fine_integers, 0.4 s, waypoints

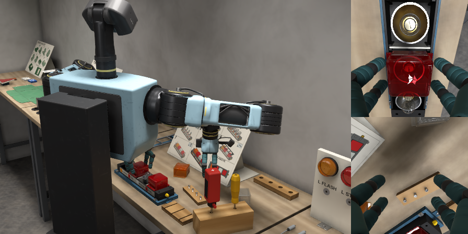R 387 -203 966, 0 0 -100, -91 -41 0, 66, tips 19 -41 131, 19 41 131, -19 41 131, -19 -41 131. L 336 91 929, -1 0 -100, -92 40 1, 66, tips 19 41 131, 19 -41 131, -19 -41 131, -19 40 131. Base. Camera -893 -786 1666, 82 47 -33, 49 -87 -1
38671,-20278,96644,26333,-17124,-27,6596,1871,-4100,13079,1857,4116,13118,-1857,4099,13108,-1857,-4132,13089,33589,9132,92933,17204,-26251,-108,6577,1908,4127,13061,1857,-4070,13109,-1857,-4107,13085,-1857,4047,13112,0,0,0

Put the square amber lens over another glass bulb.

38662,-20281,96647,26336,-17125,-31,6615,1871,-4078,13079,1857,4149,13117,-1857,4131,13108,-1857,-4253,13090,33548,9115,95119,17208,-26252,-107,6657,1906,4223,13059,1857,-4067,13115,-1857,-4099,13080,-1857,4100,13108,-6,6,1
